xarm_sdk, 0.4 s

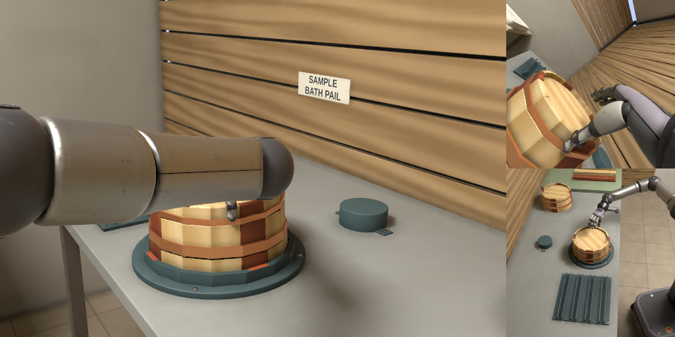R 502 -310 135, 41 45 -79, 54 58 61, 81, tips 13 -11 103, 18 89 104, 3 89 105, -11 90 102. Base. Camera -50 -771 380, 76 58 -29, 60 -80 0
arm.set_servo_cartesian([502.3, -309.9, 135.4, 142.4, 0.0, 137.4])
arm.set_gripper_position(850)
arm.move_thumb(13.4, -10.8, 102.9)
arm.move_index(17.5, 89.2, 104.1)
arm.move_middle(3.2, 89.5, 105.2)
arm.move_ring(-10.7, 90.4, 102.1)
base.move(0.0, 0.0, 0.0)

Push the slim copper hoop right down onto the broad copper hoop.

arm.set_servo_cartesian([514.8, -284.5, 152.5, 158.6, 0.2, 141.1])
arm.move_thumb(12.5, -11.2, 102.8)
arm.move_index(17.8, 88.3, 104.3)
arm.move_middle(3.2, 89.3, 105.3)
arm.move_ring(-10.6, 90.3, 102.1)
